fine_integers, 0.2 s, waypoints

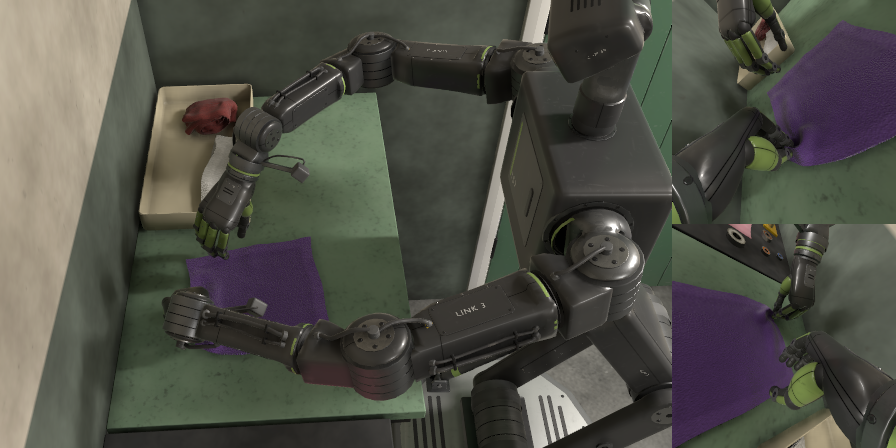R 590 -59 934, 8 -6 -99, 53 85 -1, 41, tips 15 19 124, 21 74 125, 4 75 126, -12 75 122, -28 77 109. L 634 106 883, 7 1 -100, -23 97 -1, 0, tips 15 -42 124, 22 -55 127, 4 -44 122, -13 -48 122, -28 -51 110. Base. Camera 402 836 1959, 0 -68 -74, -100 0 0
58967,-5880,93397,8360,29308,-587,4052,1489,1904,12436,2084,7447,12535,363,7466,12572,-1238,7495,12169,-2787,7674,10924,63434,10639,88266,-3548,30534,-15,0,1455,-4219,12408,2169,-5481,12692,444,-4427,12230,-1269,-4827,12169,-2816,-5071,10977,0,0,0

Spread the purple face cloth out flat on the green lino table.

58975,-5869,93393,8358,29308,-587,4093,1485,1843,12444,2076,7479,12491,366,7460,12576,-1231,7436,12165,-2801,7619,10938,63362,10779,87716,-3600,30922,-302,2463,1506,-2319,12401,2074,-7090,12589,346,-7205,12522,-1320,-7027,12279,-2885,-7182,11035,-1,-7,-5
